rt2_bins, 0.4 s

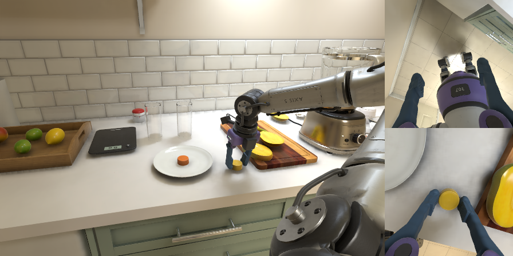R 296 -648 28, 16 -13 -98, -61 -79 1, 37. L 445 -3 259, 0 0 -100, 0 -100 0, 100. Camera 91 -78 394, 51 -77 -39, -83 -55 0

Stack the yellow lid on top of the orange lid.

0 149 137 175 128 128 128 254 128 128 128 128 128 128 0
